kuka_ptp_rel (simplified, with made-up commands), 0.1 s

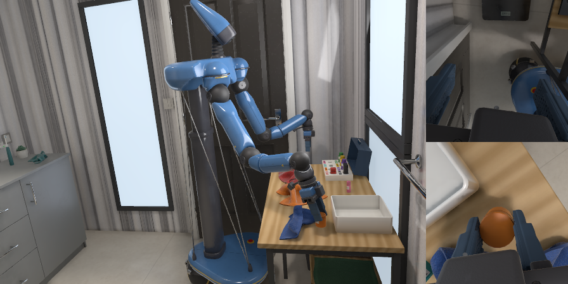R joints 40 34 72 7 -87 -19, 570 -594 72, 32 -12 -94, -34 -94 0, 38. L joints 32 16 96 0 -112 -32, 458 449 36, 0 0 -100, 0 -100 0, 94. Torso joints 649. Base. Camera 625 -1838 712, -34 91 -25, 94 32 -11

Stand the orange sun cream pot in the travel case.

R: PTP_REL {A1 -1.08, A2 -0.78, A3 3.72, A4 -0.35, A5 -2.81, A6 1.32}
R: GRIP(34.8)
L: PTP_REL {A1 0.01, A2 0.02, A3 -0.06, A4 0.00, A5 0.02, A6 -0.01}
